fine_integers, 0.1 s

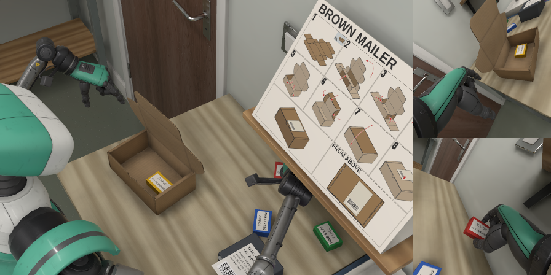R 679 -209 914, 29 22 -93, 72 59 37, 26, tips 15 18 124, 15 72 126, 7 45 63, -10 41 57, -22 41 52. L 457 304 936, 12 -12 -98, -69 70 -17, 62, tips 15 5 125, 15 -99 125, 6 -44 74, -10 -40 67, -21 -40 60. Base. Camera -91 -769 2083, 44 50 -74, 75 -66 -1
67943,-20873,91419,12577,26497,4964,2573,1524,1783,12429,1474,7225,12563,662,4487,6307,-1021,4123,5693,-2165,4094,5160,45710,30365,93627,-11688,28315,-2462,6172,1532,540,12471,1479,-9885,12492,594,-4379,7412,-1012,-4004,6660,-2109,-3953,5988,0,0,0

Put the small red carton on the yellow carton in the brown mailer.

65685,-20591,91474,12578,26499,4959,1080,1614,3355,12149,1722,5678,12251,662,4505,6268,-1059,4154,5668,-2166,4194,5060,45668,30364,93651,-11685,28310,-2463,6204,1528,528,12474,1474,-9890,12489,586,-4346,7396,-1022,-4065,6598,-2121,-3949,6048,-9,4,-2
